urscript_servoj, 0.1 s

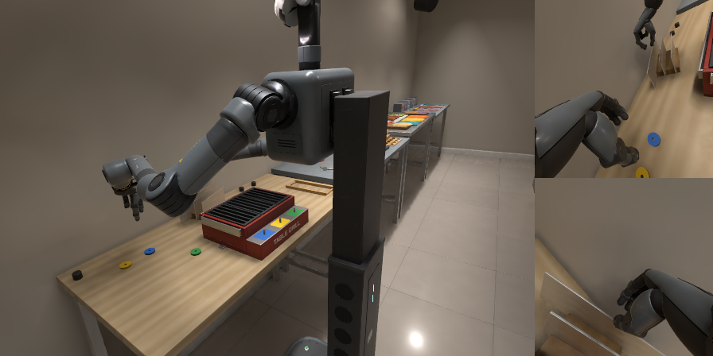R joints 43 13 -37 53 19 -43 26, 738 -89 149, 8 2 -100, 97 23 8, 17, tips 17 30 123, 25 64 125, 6 63 124, -13 40 66. L joints 21 48 -23 91 62 -57 -16, 614 296 194, 0 0 -100, -81 59 0, 52, tips 17 -12 124, 27 -81 125, 6 -81 124, -13 -40 66. Torso joints 875. Base. Camera -381 810 656, 57 -75 -33, -81 -58 -6
servoj([0.7458, 0.2255, -0.6483, 0.9284, 0.3294, -0.7522, 0.4583]) # right
rq_move(211) # right
set_thumb([0.017, 0.030, 0.123]) # right
set_index([0.025, 0.064, 0.125]) # right
set_middle([0.006, 0.063, 0.124]) # right
set_ring([-0.013, 0.040, 0.066]) # right
servoj([0.3613, 0.8444, -0.4078, 1.5938, 1.0854, -0.9895, -0.2848]) # left
rq_move(117) # left
set_thumb([0.017, -0.012, 0.124]) # left
set_index([0.027, -0.081, 0.125]) # left
set_middle([0.006, -0.081, 0.124]) # left
set_ring([-0.013, -0.040, 0.066]) # left
set_torso([0.875])
set_base([0.000, 0.000, 0.0000])

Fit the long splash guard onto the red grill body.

servoj([0.7442, 0.2269, -0.6478, 0.9318, 0.3297, -0.7535, 0.4581]) # right
rq_move(212) # right
set_thumb([0.017, 0.031, 0.124]) # right
set_middle([0.006, 0.064, 0.124]) # right
servoj([0.3701, 0.8222, -0.4205, 1.5141, 1.0994, -0.9521, -0.3465]) # left
rq_move(116) # left
set_base([0.000, 0.000, 0.0001])
